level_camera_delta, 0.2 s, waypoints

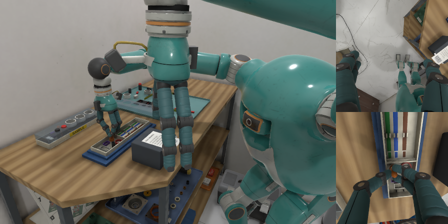R -205 407 691, 7 100 -3, 88 -8 -46, 0, tips 0 -8 145, 12 8 146, -12 8 146. L 1 174 300, 0 100 0, -23 0 97, 126, tips 0 75 145, 12 -74 147, -12 -74 147. Base. Camera 462, 1 42 91, 100 -3 0

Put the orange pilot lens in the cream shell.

R500502500t500505498i500497499m500496499 L500500500 B500500500
